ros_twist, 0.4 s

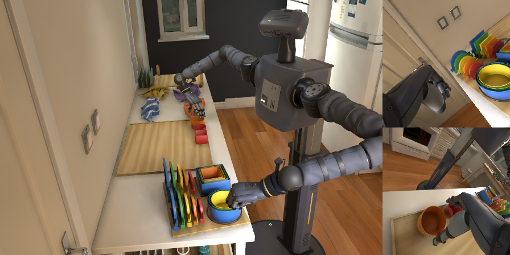R 242 -548 108, 0 1 -100, -42 91 1, 96, tips 15 -10 124, 21 103 125, 4 104 126, -13 104 122, -28 103 103. L 480 343 173, 23 -25 -94, -82 48 -33, 0, tips 21 -44 80, 17 -47 124, 6 -43 75, -10 -40 66, -22 -38 60. Base. Camera 894 1074 894, -32 -84 -45, -92 38 -5

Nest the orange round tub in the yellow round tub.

right_twist: {linear: {x: -0.010, y: -0.024, z: -0.001}, angular: {x: 0.00, y: -0.01, z: 0.02}}
right_gripper: {position: 0.096}
right_thumb: {thumb_x: 0.000, thumb_y: 0.000, thumb_z: 0.000}
right_index: {index_x: 0.000, index_y: 0.000, index_z: 0.000}
right_middle: {middle_x: 0.000, middle_y: 0.000, middle_z: 0.000}
right_ring: {ring_x: 0.000, ring_y: 0.000, ring_z: 0.000}
right_little: {little_x: 0.000, little_y: 0.000, little_z: 0.000}
left_twist: {linear: {x: 0.000, y: 0.000, z: 0.000}, angular: {x: 0.00, y: 0.00, z: 0.00}}
left_gripper: {position: 0.000}
left_thumb: {thumb_x: 0.000, thumb_y: 0.000, thumb_z: 0.000}
left_index: {index_x: 0.000, index_y: 0.000, index_z: 0.000}
left_middle: {middle_x: 0.000, middle_y: 0.000, middle_z: 0.000}
left_ring: {ring_x: 0.000, ring_y: 0.000, ring_z: 0.000}
left_little: {little_x: 0.000, little_y: 0.000, little_z: 0.000}
cmd_vel: {linear: {x: 0.000, y: 0.000}, angular: {z: 0.000}}
